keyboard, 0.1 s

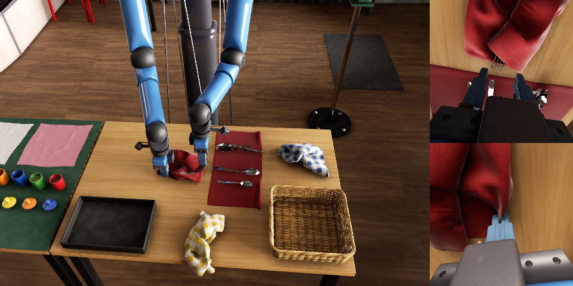R -236 1142 952, 1 100 -1, -10 0 -100, 3. L -81 1088 984, 0 100 -1, 10 1 99, 46. Base. Camera 1156, -2 72 70, 100 3 0

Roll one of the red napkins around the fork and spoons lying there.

R> x3
